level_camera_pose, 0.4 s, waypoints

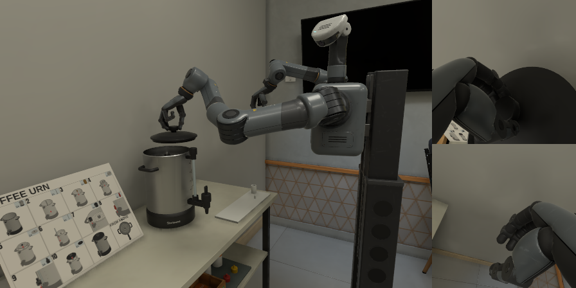R 222 141 1511, 0 100 1, -66 -1 75, 30, tips 16 23 124, 26 70 125, 6 70 125, -13 40 66. L -183 163 1182, 0 100 0, 100 0 -7, 33, tips 17 -21 123, 26 -71 125, 6 -71 124, -13 -42 57. Base. Camera 539, -1 20 98, 100 3 0
R556535628500600501434499575030t500500500i500500500m500500500r500500500 L454541546500600500600500493033t500500500i500500500m500500500r500500500 B500500500

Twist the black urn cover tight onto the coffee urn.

R556535628500600501434499575031t500499500m500499500r500500499 L448545529500600500600500498018t503472492i499515496m500515495r500501501
